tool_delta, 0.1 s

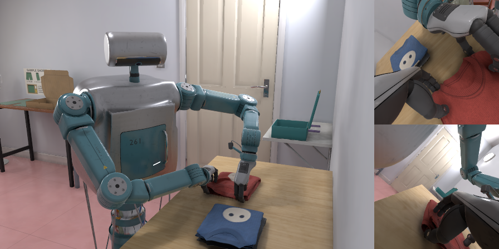R 91 550 1209, 23 86 45, 38 -50 77, 46, tips 15 17 124, 21 78 125, 4 78 125. L 213 556 1148, 15 94 31, 41 -34 85, 44, tips 15 -17 124, 21 -75 125, 4 -76 126. Base. Camera 580, 0 24 97, 100 0 0

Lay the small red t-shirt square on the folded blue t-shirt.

R499499503500500500499t500502500i500498500m501499500 L500500501500500500497t500497500i500502500m500502500 B500500500
